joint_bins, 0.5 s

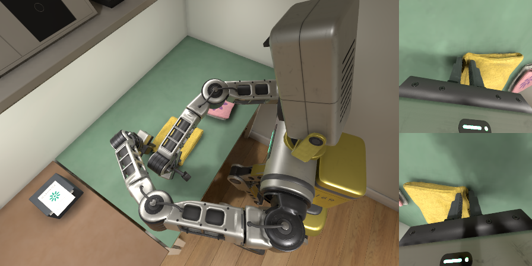R joints 93 -19 -114 59 -80 94 -104, 416 66 798, 0 -40 -91, 1 91 -40, 16. L joints 84 16 -98 54 -66 71 18, 553 41 799, -10 -39 -91, -23 -89 41, 16. Torso joints 319. Base. Camera 196 330 1595, 20 -47 -86, -93 -36 -2

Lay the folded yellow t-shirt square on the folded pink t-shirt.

130 131 128 134 128 127 131 23 128 126 128 127 128 129 129 24 128 128 128 128
